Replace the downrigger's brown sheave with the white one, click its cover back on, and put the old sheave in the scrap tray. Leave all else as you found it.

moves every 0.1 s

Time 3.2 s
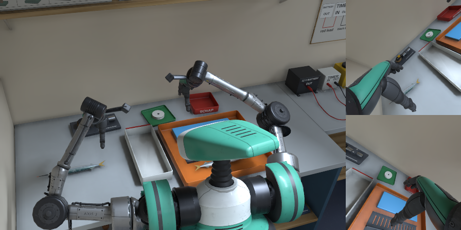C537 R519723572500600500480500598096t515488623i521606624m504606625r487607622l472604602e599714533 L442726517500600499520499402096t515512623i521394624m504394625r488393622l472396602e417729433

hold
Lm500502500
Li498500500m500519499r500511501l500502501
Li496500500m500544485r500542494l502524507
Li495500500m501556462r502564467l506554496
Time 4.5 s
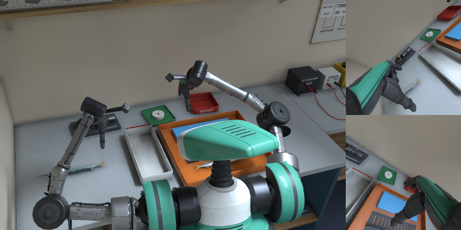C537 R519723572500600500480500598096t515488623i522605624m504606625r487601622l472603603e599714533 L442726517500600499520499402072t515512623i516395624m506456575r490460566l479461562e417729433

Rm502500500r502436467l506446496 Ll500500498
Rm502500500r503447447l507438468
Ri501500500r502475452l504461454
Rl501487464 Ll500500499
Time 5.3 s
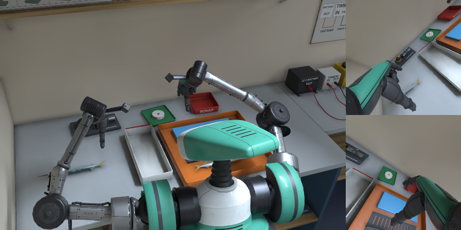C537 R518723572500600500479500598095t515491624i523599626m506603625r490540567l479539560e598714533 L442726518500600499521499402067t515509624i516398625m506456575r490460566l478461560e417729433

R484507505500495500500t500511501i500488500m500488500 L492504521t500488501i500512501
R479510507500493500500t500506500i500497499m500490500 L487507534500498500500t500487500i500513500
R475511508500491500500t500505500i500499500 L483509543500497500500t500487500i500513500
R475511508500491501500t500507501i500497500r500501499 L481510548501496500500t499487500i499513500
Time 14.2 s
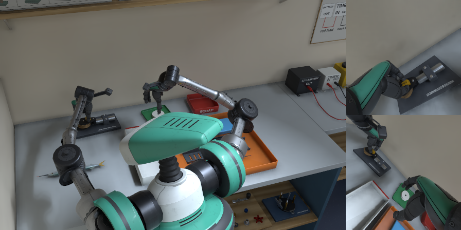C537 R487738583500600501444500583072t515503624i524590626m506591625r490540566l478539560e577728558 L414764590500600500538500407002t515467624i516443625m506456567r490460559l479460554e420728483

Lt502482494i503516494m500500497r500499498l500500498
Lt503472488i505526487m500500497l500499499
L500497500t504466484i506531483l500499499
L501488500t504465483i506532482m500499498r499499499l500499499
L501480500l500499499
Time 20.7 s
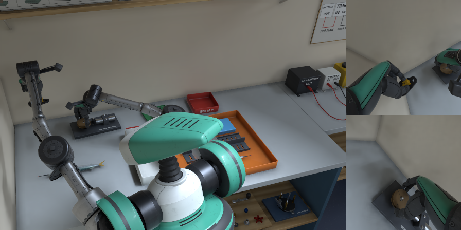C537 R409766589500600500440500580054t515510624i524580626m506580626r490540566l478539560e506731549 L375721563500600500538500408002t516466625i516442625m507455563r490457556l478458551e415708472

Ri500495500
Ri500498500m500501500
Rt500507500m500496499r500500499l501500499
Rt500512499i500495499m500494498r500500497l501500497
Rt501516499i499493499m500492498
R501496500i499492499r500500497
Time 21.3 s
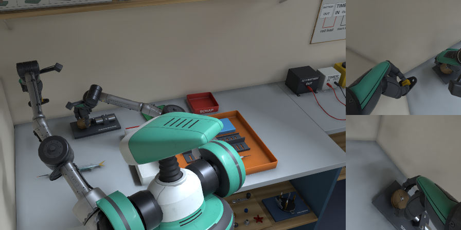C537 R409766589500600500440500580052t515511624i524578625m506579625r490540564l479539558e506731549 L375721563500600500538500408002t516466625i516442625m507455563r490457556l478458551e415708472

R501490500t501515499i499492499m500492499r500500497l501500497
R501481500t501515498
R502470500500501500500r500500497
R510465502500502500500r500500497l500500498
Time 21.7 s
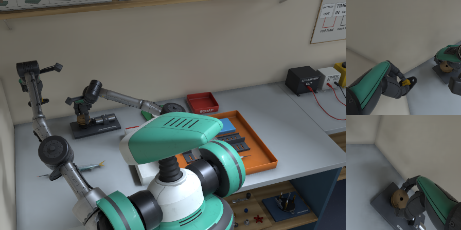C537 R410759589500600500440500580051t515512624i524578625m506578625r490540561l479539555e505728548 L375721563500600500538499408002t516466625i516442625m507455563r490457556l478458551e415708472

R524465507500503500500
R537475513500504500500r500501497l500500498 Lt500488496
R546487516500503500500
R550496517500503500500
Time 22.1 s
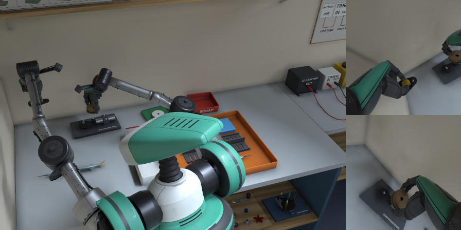C537 R423748594500600500444500583051t515512624i524578625m506578625r490540558l479539553e517724555 L375721563500600500538500408002t515466624i516442625m507455563r490457556l478458551e415708472

R552500517500503500500r500501499l500501499
R551502516500503499500
R551506516499503499500
R548514516499504499500r499501499l500501499
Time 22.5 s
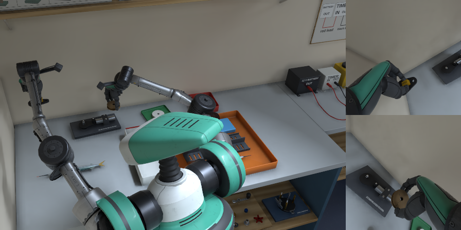C537 R445749600500600501448499585051t515512624i524578625m506578625r490541557l478540552e538727562 L375721563500600500538500408002t515466624i516442625m507455563r490457556l478458551e415708472

R543525514499504500500
R533535511499504500500
R522541507499503499500t500515498r500502499l500501500 Li501510497
R511538503500502499500
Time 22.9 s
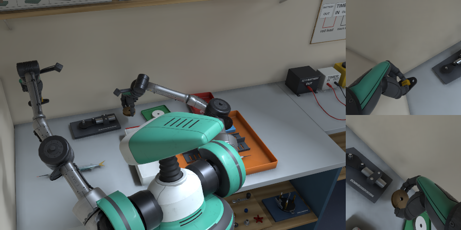C537 R459763605500600500452500588051t515512624i524578625m506578625r490542556l478541551e552734564 L375721563500600500538500408002t515466624i516442625m507455563r490457556l478458551e415708472

R505529501500502500500
R501520500 Lt502489497i502512496
R500514500
R500509499
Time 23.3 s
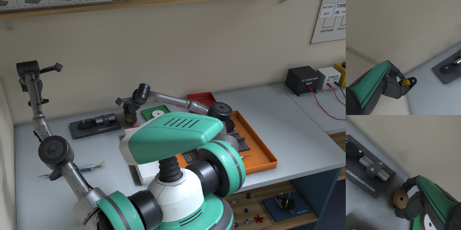C537 R460773606500600500454500589051t515512624i524578625m506578625r490543556l478542551e554738564 L375721563500600500538500408002t515465624i516442626m507455563r490457556l478458551e415708472

hold
hold
hold
Rt500508499i500496499m500496499
R500498500t500501500i500499500m500499500
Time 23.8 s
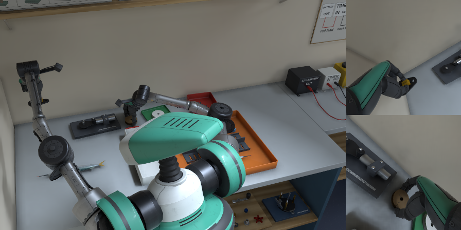C537 R460774605500600500454500589051t515511624i524578625m506578625r490543556l478542551e554738564 L375721563500600500538500408002t515466624i516442626m507455563r490457556l478458551e415708472

Rt500499500i500501500m500501500
R500496500t500499500i500502500m500502500
R501492500t500498500i500503500m500503500
R501485500t500498500i500503500m500503500
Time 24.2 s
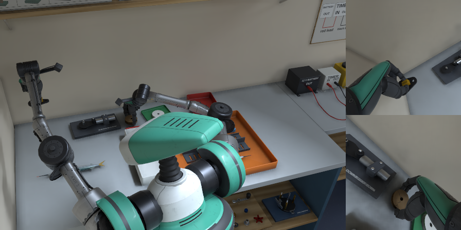C537 R460772606500600500454500589056t515509624i524580625m506581625r490543556l478542551e554737564 L375721563500600500538500408002t515466624i516442626m507455563r490457556l478458551e415708472

R501473500t500493500i500509500m500509500r500498503l501498502
R502461500i500510500m500509500r500499503l500499503
R511455503r500498507l501498506
R523456507r500499504l500500504
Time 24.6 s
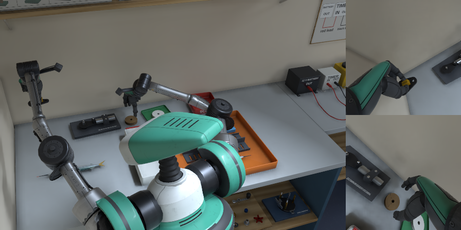C537 R462758606500600500454500589072t515503624i524590625m506590625r490542559l478540554e554732564 L375721563500600500538500408002t515466624i516442626m507455563r490457556l478458551e415708472

R536468512
R545482515m500501500r500500502l500500502
R550496517
R549506516r500500502
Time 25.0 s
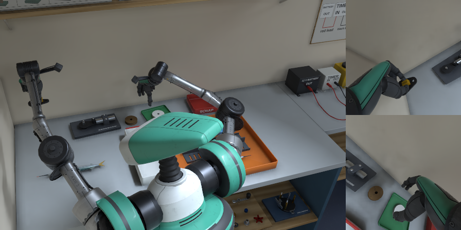C537 R480749612499600500454500589073t515502624i524591625m507591625r490541563l478540558e566731562 L375721563500600500538500408002t515466624i516442626m507455563r490457556l478458551e415708472

R537521512r500500502l501500501
R523530507
R511528503
R504518501r500499501l500499501
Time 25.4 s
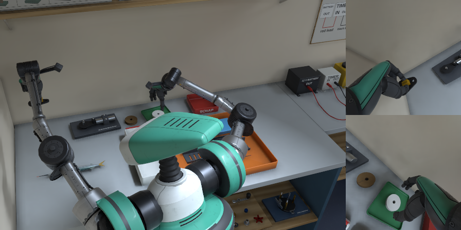C537 R491759616500600500454500589073t515502624i524591625m507591625r490541565l479540559e577735559 L375721563500600500538499408002t515466624i516442626m507455563r490457556l478458551e415708472

R501508500
R500503500
hold
hold
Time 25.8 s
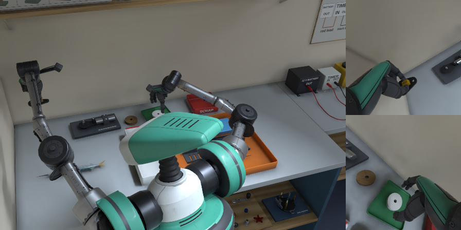C537 R491762616500600500454500589073t515502624i524591625m507591625r490540566l478539560e578735559 L375721563500600500538500408002t515466624i516442626m507455563r490457556l478458551e415708472

hold
R500503500
R500508500
R501515500
R501519500
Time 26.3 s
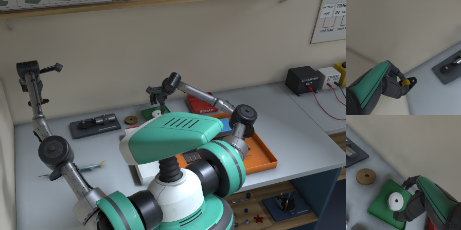C537 R492765616500600500454500589073t515502624i524591625m507591625r490540566l478539560e578736558 L375721563500600500538500408002t515466624i516442626m507455563r490457556l478458551e415708472

R501518500
R500514500
R500511500
R500508499
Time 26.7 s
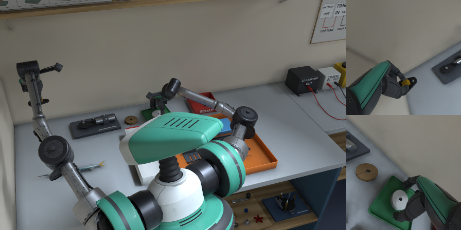C537 R492772616500600500454500589073t515502624i524591625m507591625r490540566l478539560e579738558 L375721563500600500538500408002t515466624i516442626m507455563r490457556l478458551e415708472

R500504499
hold
hold
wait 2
Rt500506500i500495500m500495500
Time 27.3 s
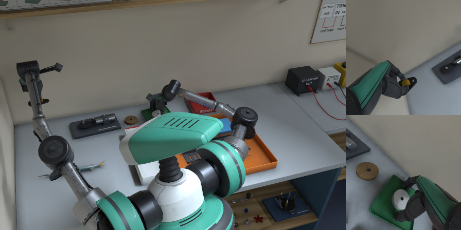C537 R492773616500600500454500589073t515502624i524591625m507591625r490540566l478539560e579739558 L375721563500600500538500408002t515466624i516442626m507455563r490457556l478458551e415708472

hold
Rt500506500i500495500m500495500
Rt500506500i500495500m500495500
Rt500505500i500495500m500495500
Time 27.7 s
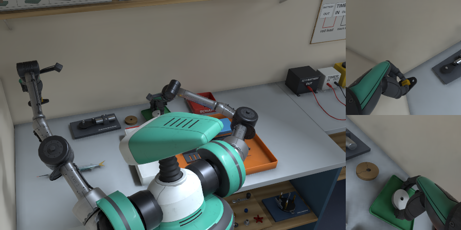C537 R492773616500600500454500589059t515510624i524584625m506584626r490540566l478539560e579739558 L375721563500600500538500408002t515466624i516442626m507455563r490457556l478458551e415708472

Rt500505500i500495500m500495500 Lt503489496i502511496
Rt500504500i500495500m500495500
Rt500500501i500495500m500495500
Rt500503500i499499500m500499499
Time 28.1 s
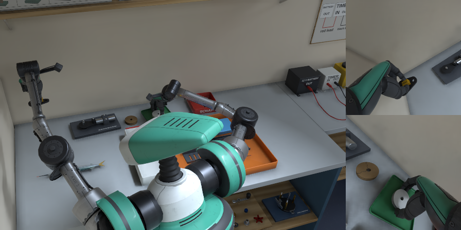C537 R492773616500600500454500589054t515510625i524579625m506580626r490540566l478539560e579738558 L375721563500600500538500408002t516466624i516442625m507455563r490457556l478458551e415708472

Rt501510500i499498500m500497499r500500498l500501498
Rt501517498i499496500m500496499r500500497l501500497
Ri500494499m500494499l501501497
R500496500t501515498i500492499m500492499r500500497l501501497
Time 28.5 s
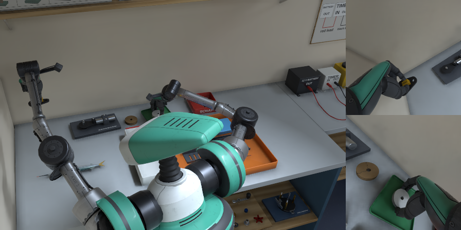C537 R492773616500600500454500589052t515514624i524580625m506581625r490540563l479540557e579738558 L375721563500600500538500408002t516466624i516442625m507455563r490457556l478458551e415708472

R500491500i499491499r500500497
R500480500l500500498
R498467499500499500500r500500497l500500498
R492457498500498500500
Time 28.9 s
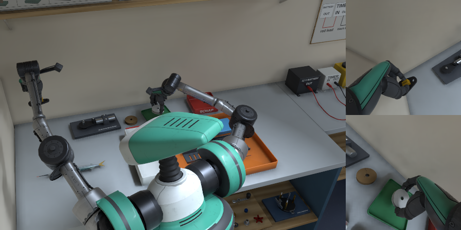C537 R491763616500600500453500588051t515513624i524580625m507580626r490540560l479540554e578737558 L375721563500600500538500408002t516466624i516442625m507455563r490457556l478458551e415708472

R483454495500497500500r500501497l500501498
R471460492500497500500
R460471489501497499500
R453482487501497499500t500515498i500492499r500501498l500501498
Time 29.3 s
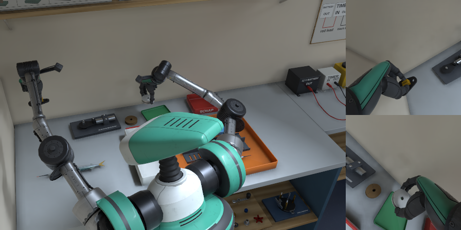C537 R477748612500600500449500586051t515513624i524580625m507580626r490541558l478541552e566732562 L375721563500600500538500408002t516466624i516442625m507455563r490457556l478458551e415708472

R450491486500497500500
R449497486500497501500
R448500486500497501500r499502499
R448500485
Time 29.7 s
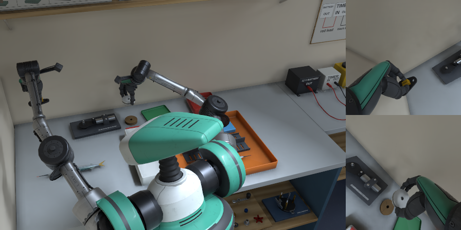C537 R455747607500600499446501584051t514513624i524580625m507580626r490542556l478542551e547729564 L375721563500600500538500408002t516466624i516442625m507455563r490457556l478458551e415708472

R448499485501498500500
R448499485501497500500
R449500486
R449500486500498501500
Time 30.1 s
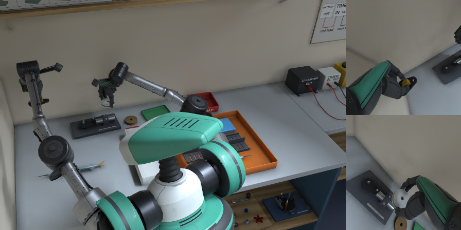C537 R433747601501600499443501582051t514513624i524580625m507580626r490543556l478542551e527726560 L375721563500600500538500408002t516466624i516442625m507455563r490457556l478458551e415708472

R448499486500497501500 Lt500489497i501510497
R451501486501497501500
R456504488501498501500
R468507492501498501500t502515498m499492498
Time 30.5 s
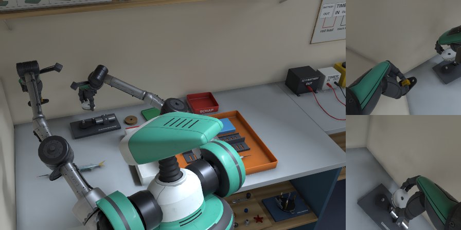C537 R413748595500600499440501580051t514513624i524580625m507580626r490543556l478542551e506723548 L375721563500600500538500408002t515465624i516441626m507455563r490457556l478458551e415708472

R485511496
R497510500
R501505501
hold
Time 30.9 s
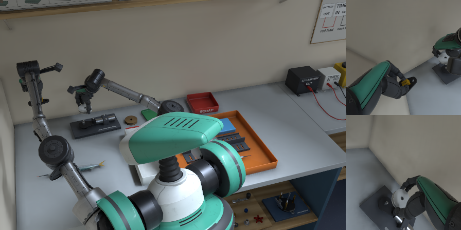C537 R411752595500600500439500580051t515513624i524579625m506580625r490543556l478542551e503724546 L375721564500600500538499408002t515465624i516441626m507455563r490457556l478458551e415708472

hold
hold
hold
hold
R498505493
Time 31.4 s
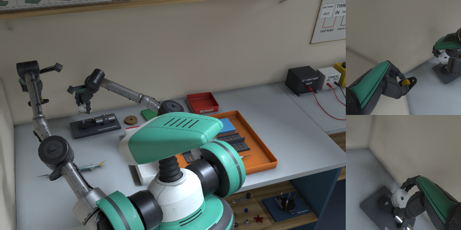C537 R411752595500600500439500580051t515513624i524579625m506580625r490543556l478542551e503724546 L375721563500600500538500408002t515465624i516441626m507455563r490457556l478458551e415708472

R496510487
R496514485
R497514486 Lt502489497i502511496
R498513491
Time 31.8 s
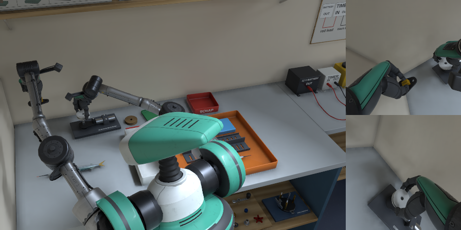C537 R409756590500600500439500580051t515513624i524579625m506580625r490543556l478542551e505727548 L375721563500600500538500408002t515465624i516441626m507455563r490457556l478458551e415708472

R500511497
R501510500
R500509500
R500509499
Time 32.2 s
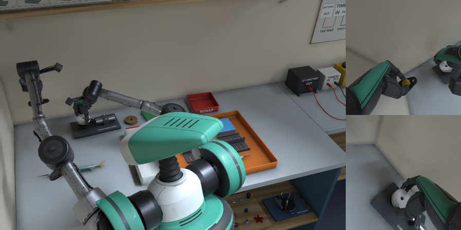C537 R409762589500600500439500580051t515513624i524579625m506580625r490543556l478542551e506730549 L375721563500600500538500408002t515466624i516442625m507455563r490457556l478458551e415708472

R500510499
R500510500
R500509501t500516498m500494499
R500506500
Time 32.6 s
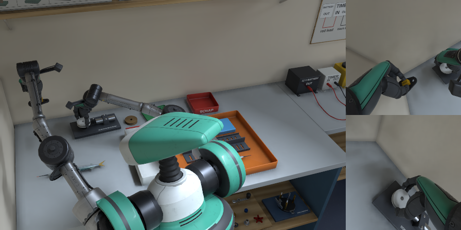C537 R409766589500600500439500579051t515513624i524579625m506579625r490543556l478542551e506732549 L375721563500600500538500408002t515466624i516442625m507455563r490457556l478458551e415708472

R501504500
hold
hold
R500502501
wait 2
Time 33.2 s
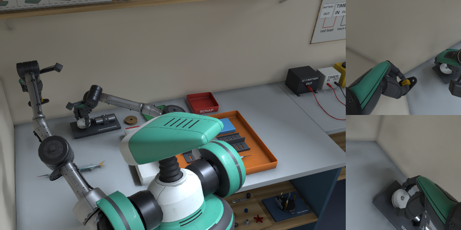C537 R409767589500600500439500580051t515513624i524579625m506580625r490543556l478542551e506732549 L375720563500600500538500408002t515466624i516442625m507455563r490457556l478458551e415708472

Rt501512499i499495500m500495500
R500501501t500504500i500498500m500498500
R500500501t500499500i500501500m500501500
R500499501t500499500i500501500m500501500
R501493500t500499500i500502500m500502500
R501484500t500498500i500503500m500503500
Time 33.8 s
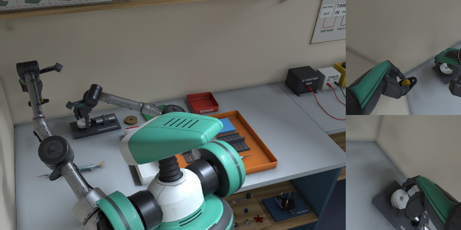C537 R409765589500600500439500580056t515510624i524581625m506581625r490543556l478542551e506732549 L375721563500600500538499408002t515466624i516442625m507455563r490457556l478458551e415708472

R503471500500501500500t500495500i500506500m500506500r500499501l500499501
R508462499500503500500t500492500i500509500m500509500r500499502
R523462499500504500500r500498506l501498505
R539469500500504500500t500497500r500499504l501499504 L501500500
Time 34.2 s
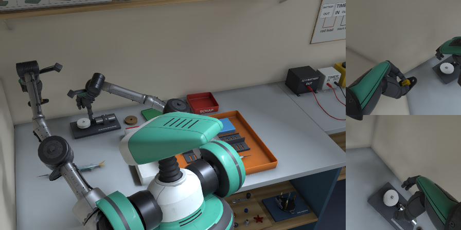C537 R416750589499600500443500582072t515503624i524590625m506590625r490541559l478540554e509725550 L375721563500600500538500408002t515466624i516442625m507455563r490457556l478458551e415708472

R551481502500504500500r500499507l501499506 L506503503
R556491501500504499500 L511507508
R557496501499504499500r500499505l500499504 L520514514
R557497501499503499500r500500502l500500502 L529521520
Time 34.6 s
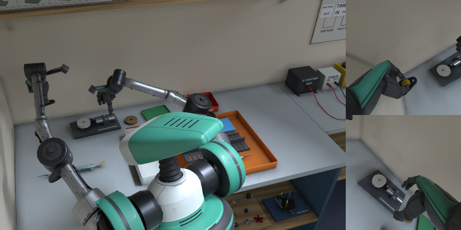C537 R439746589499600501448499585072t515503624i524590625m506591625r490540565l478539559e530725560 L381725568500600500538500408002t515466624i516442625m507455563r490457556l478458551e413710472

R558497501499503499500r500500501l500500501 L535526524e499511504
R558497500499503499500 L539529527
R556497500499504499500 L541529527
R551498500499504499500 L541529527
